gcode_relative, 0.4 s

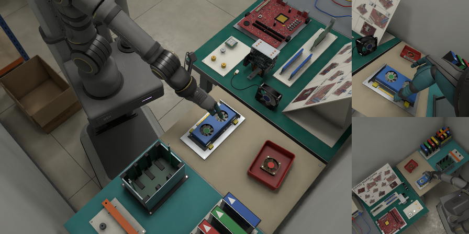R 388 237 126, -9 30 -95, 96 27 0, 56, tips 13 -8 104, 13 86 105, 6 37 62. Base. Camera 774 -67 924, -44 22 -87, 49 87 -3

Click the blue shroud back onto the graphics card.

G91 G1 X-4.6 Y-2.6 Z12.7 A0.0 B0.0 C0.0 S55.9
